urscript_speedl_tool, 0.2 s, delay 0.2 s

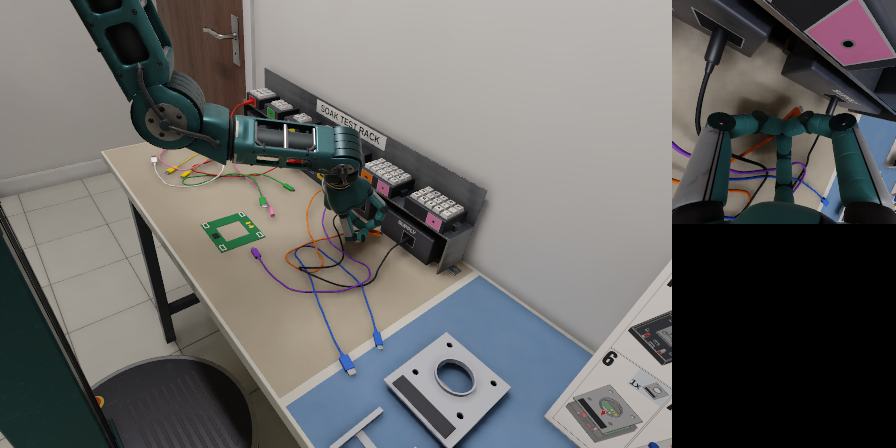R 117 521 673, 50 86 6, 53 -25 -81, 1, tips 0 -9 136, 6 3 135, -9 5 136. Base. Camera 554, 6 60 80, 100 -9 0

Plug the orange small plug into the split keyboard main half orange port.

speedl(in_tool([0.076, -0.084, -0.137, 0.34, 0.52, -0.77]), a=5)
rq_move(255)
set_thumb([0.000, 0.005, -0.005])
set_index([-0.010, -0.005, -0.009])
set_middle([0.011, -0.005, -0.010])
set_base([0.000, 0.000, 0.00])
